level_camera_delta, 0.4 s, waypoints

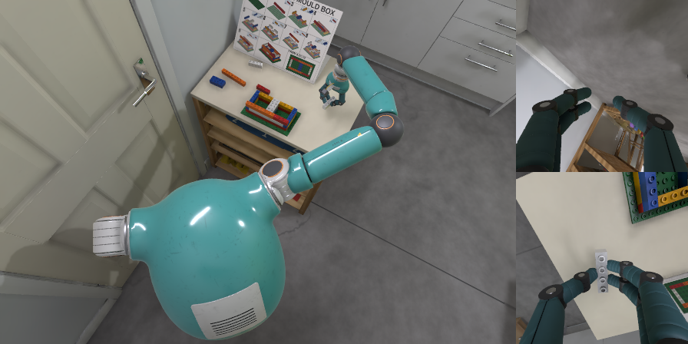R 301 967 735, -2 100 2, -71 -3 71, 9, tips 0 -13 144, 12 13 146, -12 13 146. L -421 1594 72, -8 66 -74, 85 43 29, 30, tips 0 24 146, 12 -23 147, -12 -23 147. Base. Camera 1828, 2 91 40, 100 -2 0

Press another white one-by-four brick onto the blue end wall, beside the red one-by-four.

R380494471501474502491t500524487i500479490m500479490 L500500500500500500499t500500499i500500500m500500500 B500500500
